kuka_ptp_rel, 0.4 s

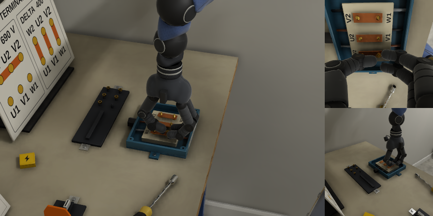R joints 118 33 -128 122 -58 10 -28, 634 -150 836, -2 3 -100, -93 -37 1, 7, tips 0 -15 159, 15 14 160, -15 14 160. Torso joints 591. Base. Camera -25 680 1718, 50 -62 -60, -77 -64 2

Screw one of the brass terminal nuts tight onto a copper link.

PTP_REL {A1 1.94, A2 -1.97, A3 -3.11, A4 -0.16, A5 1.88, A6 1.56, A7 -41.56}
SET_torso({t1 1.4})
